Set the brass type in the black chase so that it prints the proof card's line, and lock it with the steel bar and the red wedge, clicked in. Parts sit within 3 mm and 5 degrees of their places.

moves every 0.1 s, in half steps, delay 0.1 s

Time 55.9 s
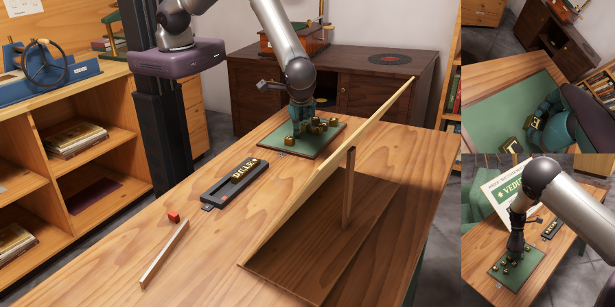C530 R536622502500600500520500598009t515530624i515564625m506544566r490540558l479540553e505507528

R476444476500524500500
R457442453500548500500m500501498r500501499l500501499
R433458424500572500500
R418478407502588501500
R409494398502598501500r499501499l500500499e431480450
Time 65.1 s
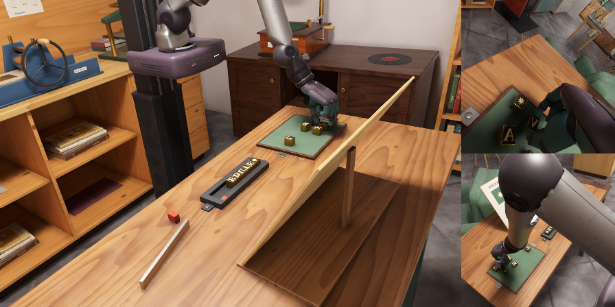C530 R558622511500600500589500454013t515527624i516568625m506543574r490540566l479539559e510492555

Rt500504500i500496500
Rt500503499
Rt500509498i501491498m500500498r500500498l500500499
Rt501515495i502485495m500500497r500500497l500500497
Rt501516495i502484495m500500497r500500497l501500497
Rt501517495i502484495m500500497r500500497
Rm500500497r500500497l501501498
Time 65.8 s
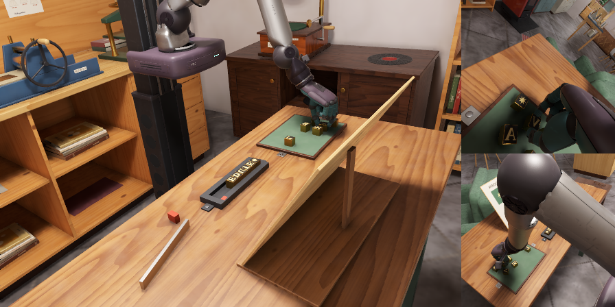C530 R558622511500600500589500454009t515530624i516565625m507543571r490540563l479539556e510492555

Rm500500497l500500498
R497496501m500500497r500500497l500500498
R497478501m500500497l500500498
R493460496m500500497r500501497l500501498
R475444478e455456483
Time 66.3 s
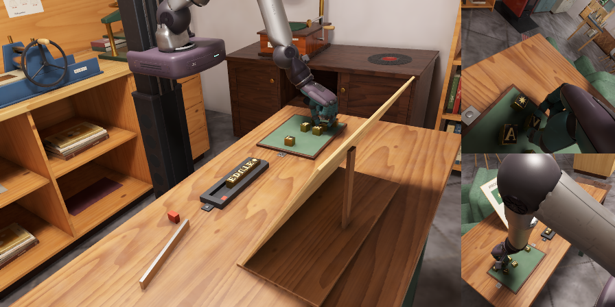C530 R558621511500600500589500454009t515530624i515565625m507543566r490540559l479540553e509490555

R451442456500502500500m500501498l500501499e443454466
R424458429500504500500r500501499l500501499e441464449
R406476412500506500500
R395492402500506500500
R392498400500506500500m500501499r500501499
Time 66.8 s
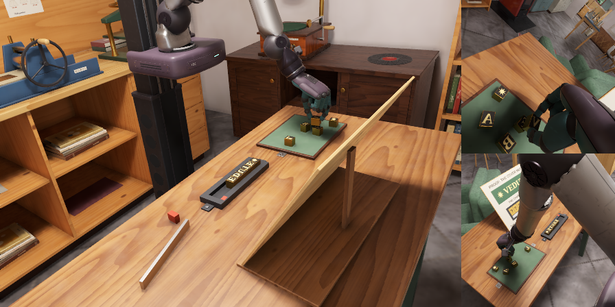C530 R546613500500600500588500452010t515530624i515565625m507544564r490542557l478541551e498484546

R390502400500506500500
R390502400500506500500
R390502400500506500500e458512433
R391502398500506500500e461516437
R391502398500506500500
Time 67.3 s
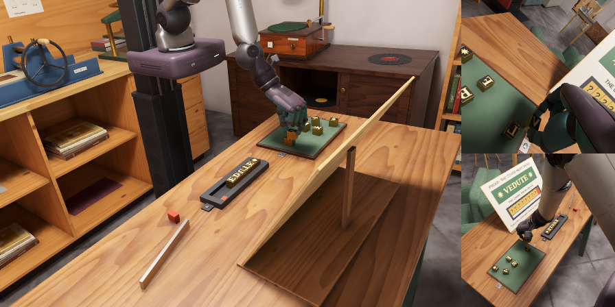C530 R525613480500600500586500449010t515530624i515565625m507545563r490542556l478541551e489485532

R391502398500506500500
R390502400500506500500
R390502400500506500500
R390502400500506500500
R390502400500508500500
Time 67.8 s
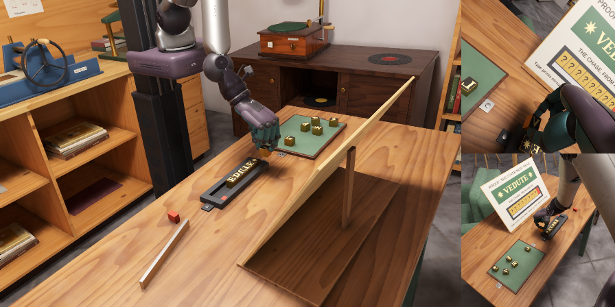C530 R502614458500600500584500445010t515530624i515565625m507545563r490542556l478541551e481490520

R394502404
R401502410500506500500
R417500425
R434500441497504501500
R458500464
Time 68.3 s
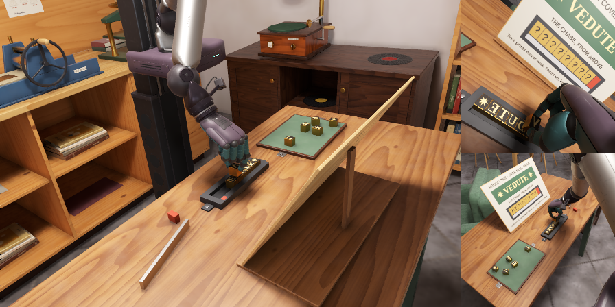C530 R485615442500600501582500442010t515530624i515565625m507545563r490542556l478541551e474498511

R478498482
R489498494500502500500
hold
hold
hold
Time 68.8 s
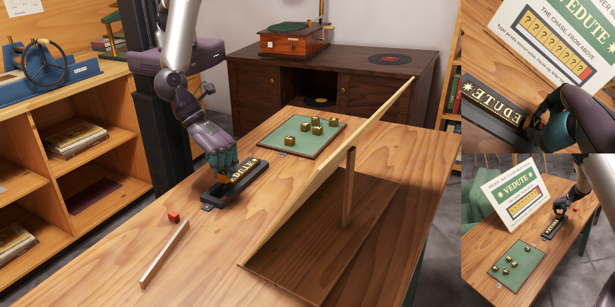C530 R481615438500600500581500441010t515530624i515565625m507545563r490542556l478541551e473499509

R501514503500502500500
R501530503500504500500
R501542503
R499542502
R504530502
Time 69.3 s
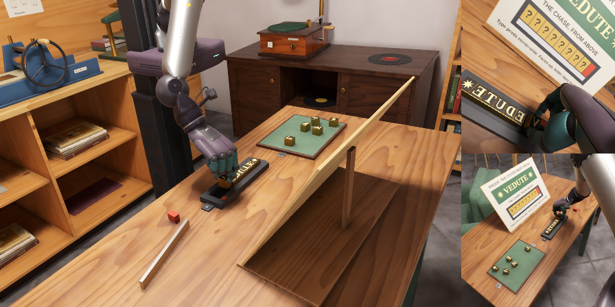C530 R481620438500600500580500440010t515530624i515565625m507545563r490542556l478541551e473502507

R505516503
R509506505
R509502505
hold
R504502502t502513496i502488496
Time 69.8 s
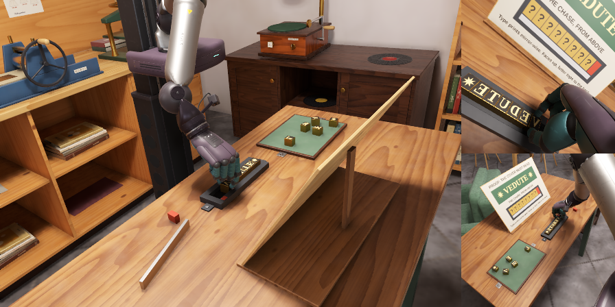C530 R483623439500600500580500440010t515530624i515564625m507545563r490542556l478541551e474504507

Rt501505499i501496499
Rt500499500i500501500
Rt500498500i500504500
Rt500496500i500506500
Rt501495500m500499505r500500503l500499501
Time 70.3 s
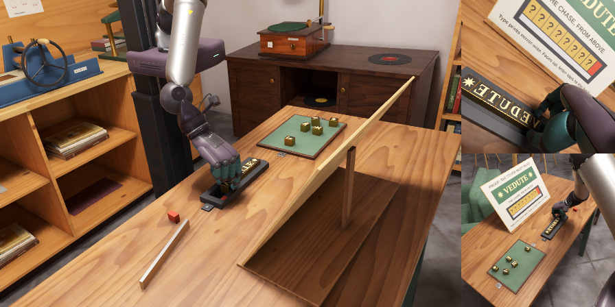C530 R483623439500600500580500440016t514525624i516568625m507545563r490542556l478541551e474504507

Rt501496500m500498507r500499504l501498505
Rt500498500m500498508r500498507l500499504
Rm499500506
Rr500499505l500500502
Rm500500502r500500502
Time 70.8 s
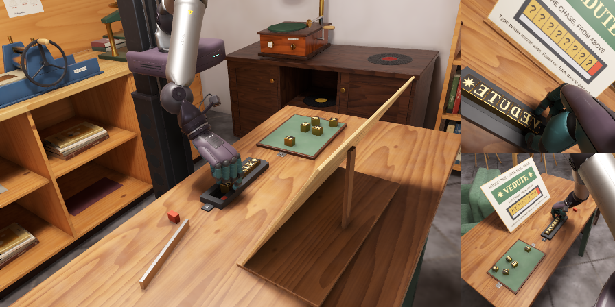C530 R483623439500600500580500440021t515522624i516571625m506544573r490540565l478540556e474504507

Ri499500500r500500502
Rt500501500m500500501l500500502
hold
hold
Rl501499501
hold
R500498504
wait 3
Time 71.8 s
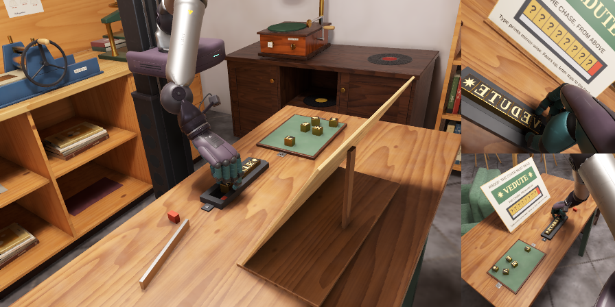C530 R483623439500600500580500440020t515522624i515571625m506543574r490540566l479539559e474504507

hold
R501480503
R503462506
R523446525
R546444546500498500500
R574456570
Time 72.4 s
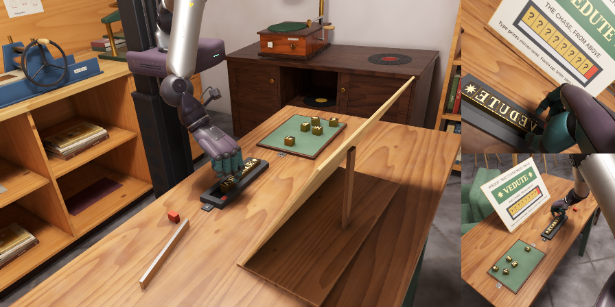C530 R487616443500600500580500440020t515522624i515571625m506543574r490540566l479539559e475498511

R591474586500496500500
R600488598500496500500
R603496601500494500500
R605498602
R605500602500494500500
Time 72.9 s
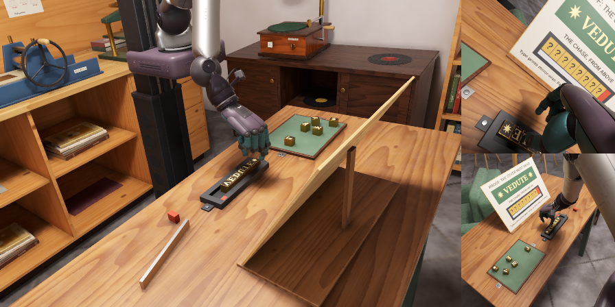C530 R505614459500600500581500442020t515522624i515571625m506543574r490540566l479539559e483490522

R605500602
R605500602500494500500
R605498602
R605498602500494500500
R605498602
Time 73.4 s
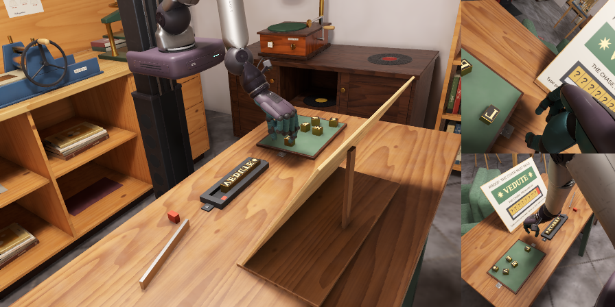C530 R528614481500600500584500445020t515522624i515571625m506543574r490540566l479539559e491486534

R605500602500494500500
R605500602e551500570
R605500602500494500500e551504574
R605500602e550506576
R604500599500494500500e546508576
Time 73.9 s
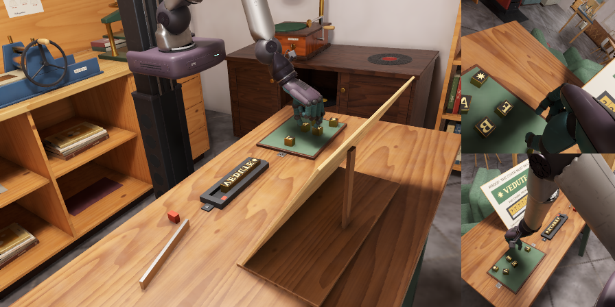C530 R549614500500600500585500448020t515522624i515571625m506543574r490540566l479539559e500485547

R598498597e542510571
R592498591501496498500e535512566
R579498578501496498500e530510554
R562498562
R539498538
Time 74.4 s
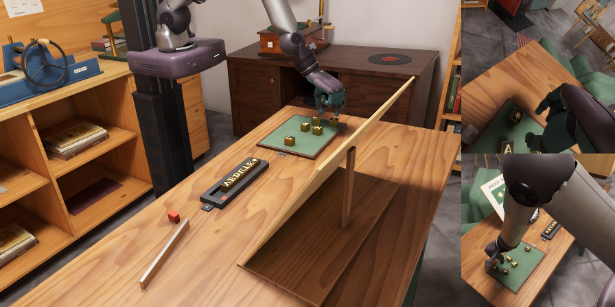C530 R566614516500600500587500450020t515522624i515571625m506543574r490540566l479539559e507487560

hold
hold
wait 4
R496498498
hold
hold
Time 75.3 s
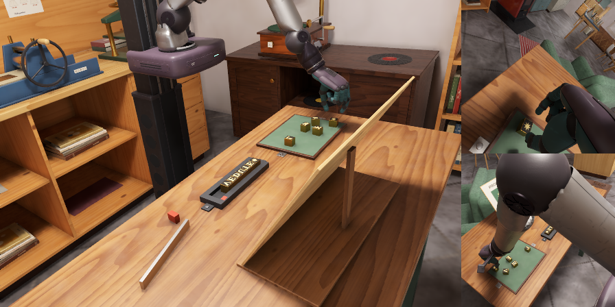C530 R567614518500600500587500450020t515522624i515571625m506543574r490540566l479539559e508487561

hold
R498514499500498500500
R498530499
R498542499
R498542499t500505500i500496500
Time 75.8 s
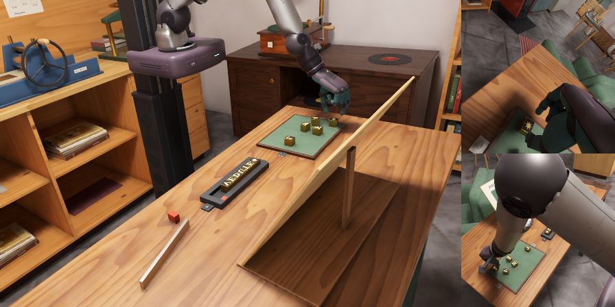C530 R567617518500600500587500451020t515522624i515571625m506543574r490540566l479539559e510490562

R496532500
R496522500t500505500i500496500
Rt500505500i500496500
Ri500496500
Rt500499500i500495500
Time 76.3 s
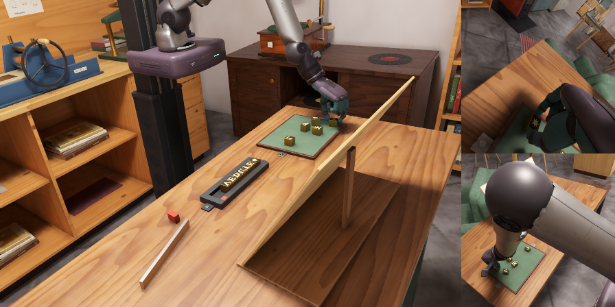C530 R567622518500600500587500451011t515528625i515566626m506543574r490540566l479539559e514494563

Rt501506498i501495498r500500499
Rt501513496i502489496m500500497r500500497l500501498
Rt501519494i502485495l501500497
Rt501517495m500500497r500500497l501500497
Rm500500497r500500497l501500498
Rm500500497r500500497l500500498
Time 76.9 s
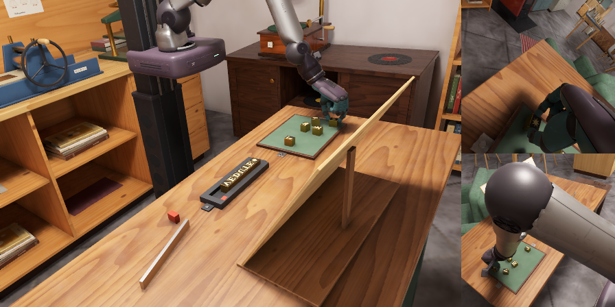C530 R567622518500600500587500451009t515530624i515565625m506543570r490540562l479539556e514494563

Rt502516495m500500497r500500497l500500498
R498496499
R496478498m500500497r500501497l500501498
R494458495
R472444476m500500497l500501498
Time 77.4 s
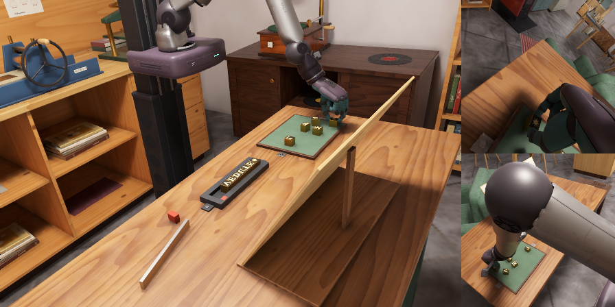C530 R567620517500600500587500451009t515530624i515565625m506543565r491540558l479540553e512492562

R446442452500502500500m500501498r499501499
R419458426e442460438
R401476410500504500500e446474431
R391492402i503484495m500501499r500501499l500501499e451486425
R387498398500504500500
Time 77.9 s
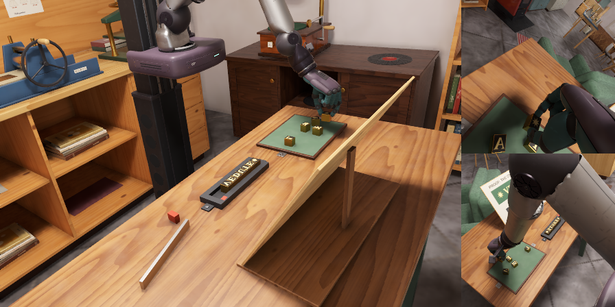C530 R555613506500600500587500450009t515530624i515565625m506544563r490541557l479541552e502485551

R387500398500504500500
R385502397500504500500
R385502397500504500500
R386502395500504500500e448508427
R387502396500506500500e452512432
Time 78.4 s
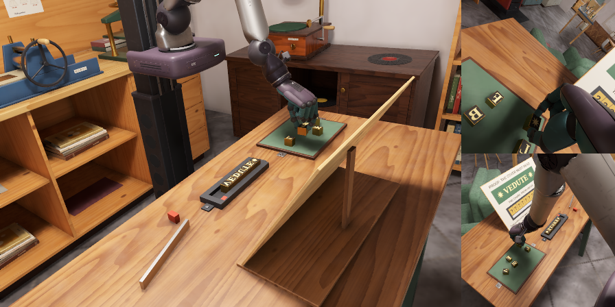C530 R533613486500600500585500448010t515530624i516565625m506545563r490542556l478541551e491485535

R387502398e455516436
R385502397500506500500e454520437
R385502397e456524438
R385500397500504500500
R387500398500504500500
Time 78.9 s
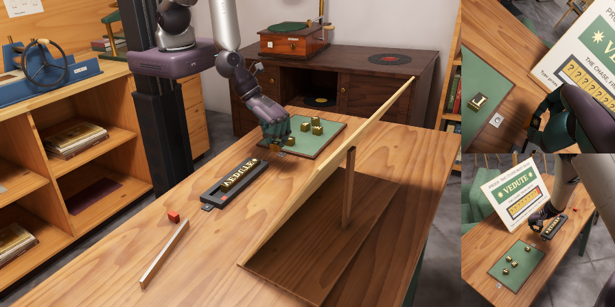C530 R509614463500600500583500445010t515530624i516565625m506545563r490542556l478541551e482488523

R387500398500506500500
R388502399
R389502401500504500500
R397502408500504500500
R410500421
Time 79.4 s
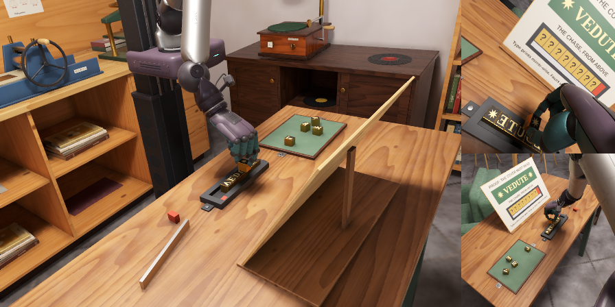C530 R488614443500600500582500442010t515530624i516565625m506545563r490542556l478541551e474496512

R429500438
R453498460
R474498480498502499500
hold
R497498501
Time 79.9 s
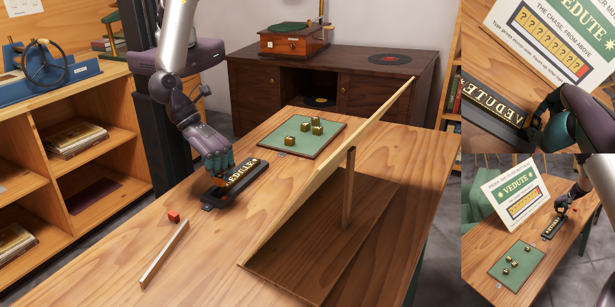C530 R479615434500600500581500441010t515530624i516565625m506545563r490542556l478541551e470500507

hold
hold
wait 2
R503498504
hold
hold
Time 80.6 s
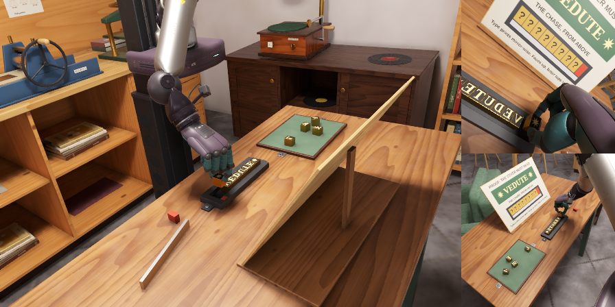C530 R479615434500600500581500441010t515530624i516565625m506545563r490542556l478541551e470500507

R498514504500504500500
R496530503502508501500t503515495r500501500
R496542503
R499542502
R503530504
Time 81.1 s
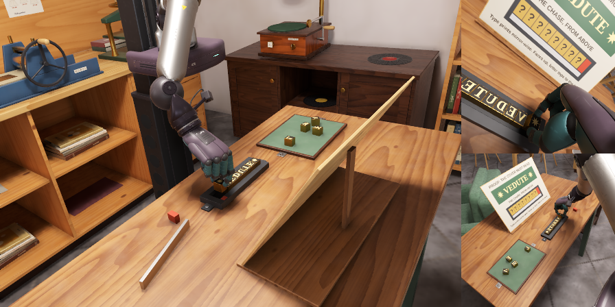C530 R479620435500600501579501439010t516530624i516565625m506545563r490543556l478541551e471504506

R507518504
R509506505
R509502505
hold
R503502504t502512497i501488497
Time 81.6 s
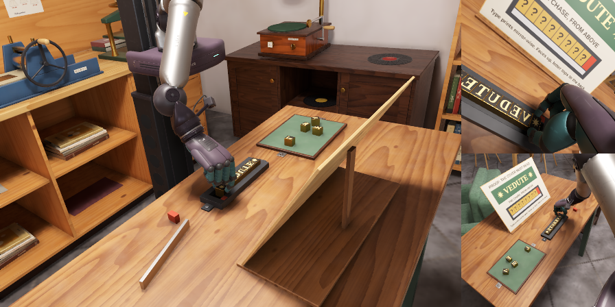C530 R480623435500600500579501438010t515530624i516565625m506545563r490543556l478541551e471505505

Rt501504499i500496499
Rt501499500i500501500
Rt501497500i501503500
Rt501497500i501505500
Ri500503500
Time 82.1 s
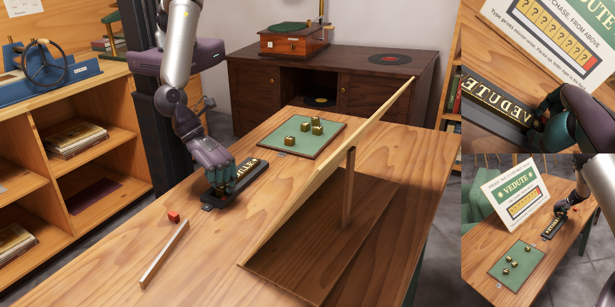C530 R480623435500600501579500438016t515526624i516568625m506545562r490543556l478541551e471505505

R499498502i500501500
Rt500498500m500499502r500499502l500499501
Rt500497500i499501500m500499507l500499503
Rm500498507r500498506l501498504
Rm500499507r500499504l501499505
Ri500501500m500500502l500499503
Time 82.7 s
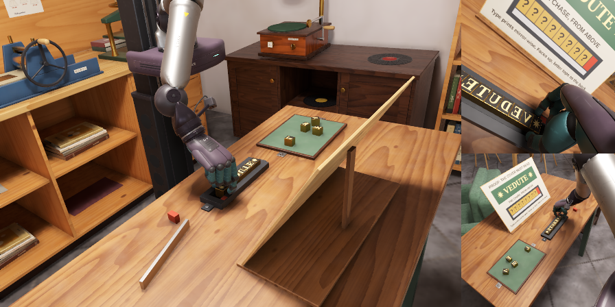C530 R480623435500600501579500438019t515523624i515570625m506543570r490541561l479539555e471505505

Rm500500502r500500502l500500502
Rm500500502l500500502
Rr500500502
R499496502m500500502r500500502l500500502
R499486502r500500502
R499474502m500501501l501500501
R499458502
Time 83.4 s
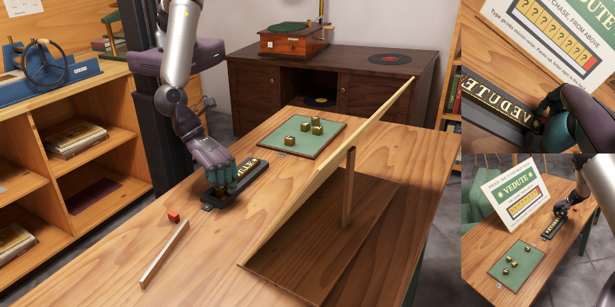C530 R480622435500600501579500438019t515523624i515571625m506543574r490541565l478539559e471504505

R501448503
R501448503
R500456504
hold
R499484502
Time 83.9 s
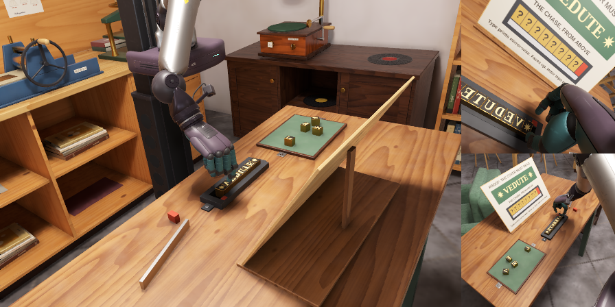C530 R480614435500600500579500438020t515523624i515571625m507544574r490541565l479539559e472499509

hold
hold
R499498502
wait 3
Rt500499501i500502501m500500501
Rt500491502i501508502m499500511
Rt500480502i504522502m498514535
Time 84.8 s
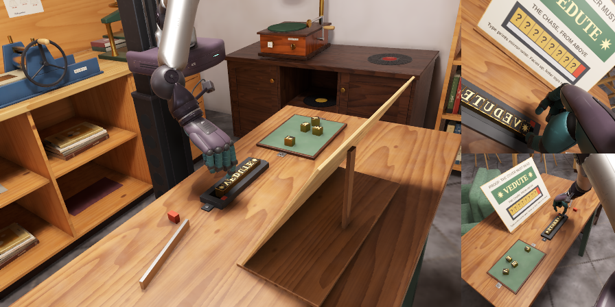C530 R480613435500600501579500438022t515522625i515573626m506544575r490541565l479539559e472499509

Rt500475500i504525500m498542546
Rt500475497i506522497m500554535
Ri505513497m502541513
Rm502524501
hold
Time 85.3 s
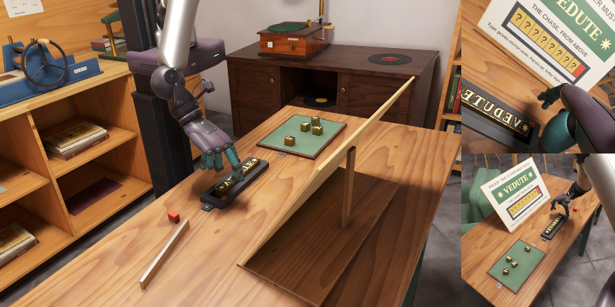C530 R480613435500600501579500438096t515489623i523605625m506600625r490541565l479539559e472499509

Rm500506500
B503497500
B512488500
B523477500
B530470500
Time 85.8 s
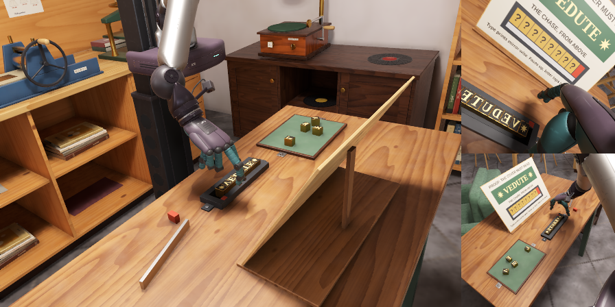C530 R481612432500600500579500438096t515488623i523605625m506606625r490541565l479539559e473499503

B530471500
B521479500
hold
hold
hold
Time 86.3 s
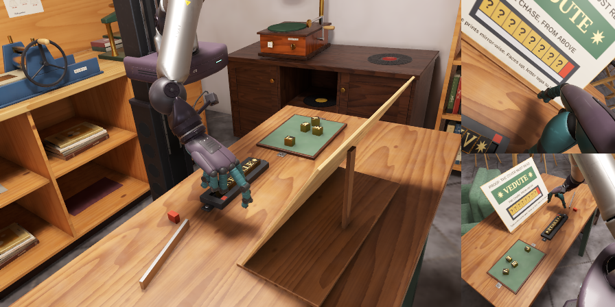C530 R482613416500600501579501438096t515488623i523605625m506607625r490541565l479539559e474498491

hold
hold
hold
hold
hold
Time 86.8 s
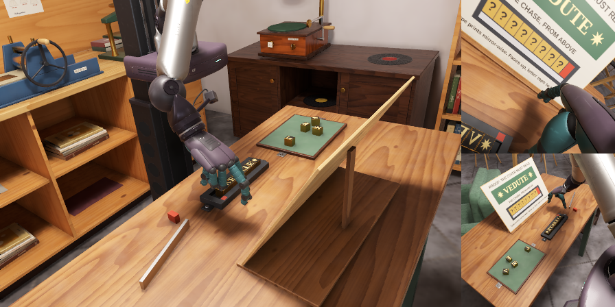C530 R482613417500600501579501438096t515488623i523605625m506607625r490541565l479539559e474499491

R485500490500496500500t500508501i500491501m500491500
R469502473500492500500t500511501i500488501m500488500
R443506450500486500500t500515501i500488500m500488500
R425508431500480500500t500513500i500490499m500488500
R409510416498476499500t500512500i500489500m500488500
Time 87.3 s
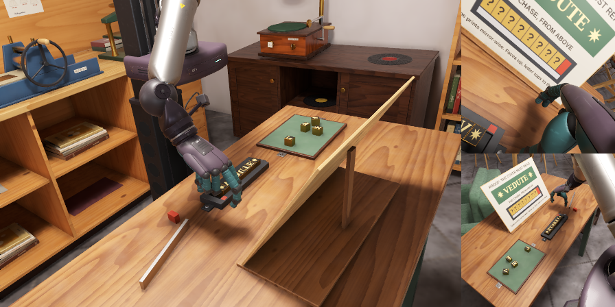C530 R474614408500600501583501445067t515506624i523588625m506589625r490541565l479539559e470504486

R401510410498472499500t500513500i500488500m500488500
R400510411498472499500t500512500i500488500m500488500
R406510417500474500500t500510500i500488500m500488500
R421508431500480500500t500509500i500488500m500488500
R439506448500484500500t500509500i500490500m500489500
